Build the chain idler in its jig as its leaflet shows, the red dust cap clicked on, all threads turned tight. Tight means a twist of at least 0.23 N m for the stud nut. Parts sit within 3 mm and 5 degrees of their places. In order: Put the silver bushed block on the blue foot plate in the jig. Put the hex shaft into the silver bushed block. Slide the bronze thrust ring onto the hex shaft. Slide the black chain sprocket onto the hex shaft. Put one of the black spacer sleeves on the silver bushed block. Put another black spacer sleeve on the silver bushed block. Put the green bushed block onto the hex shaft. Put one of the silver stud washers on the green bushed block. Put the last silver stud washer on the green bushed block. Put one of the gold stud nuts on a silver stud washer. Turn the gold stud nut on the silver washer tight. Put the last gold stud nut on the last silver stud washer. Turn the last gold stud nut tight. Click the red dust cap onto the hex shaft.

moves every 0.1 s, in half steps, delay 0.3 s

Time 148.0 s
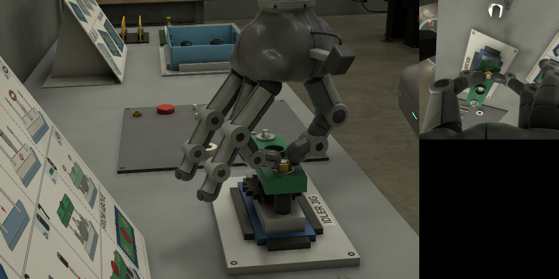C521 R519565404500600500406500467009t500482659i530608669m500514660r470608670e578446466

R501502501500548500500t500514492i500497502m500478487r500498501
R501502501500548500500
R501502501500548500500t500515491i500498501m500477485r500498502
R501502501500548500500
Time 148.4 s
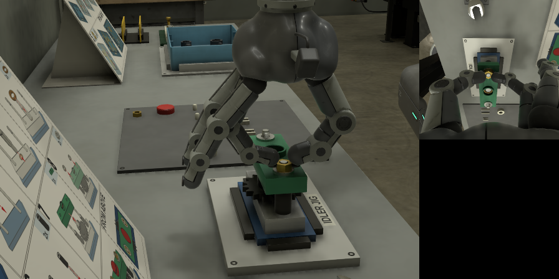C521 R519565404500600500400500503009t500482659i530605671m500514660r470604671e578446465

R501502501500550500500t500516490i500498501m500475484r500497502
R501502501500550500500
R501502501500550500500t500517489i500497502m500473482r500498501
R501502501500550500500
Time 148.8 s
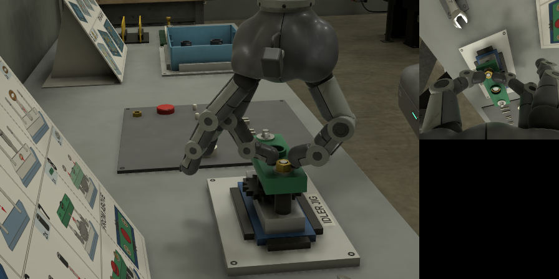C521 R519565404500600500408500539010t500481659i530603672m500515661r470603673e579445464

R500504500500546500500t500518488i500497502m500472480r500497501
R500504500500528500500
R500504500500510500500t500519487i500498501m500471479r500497501
hold
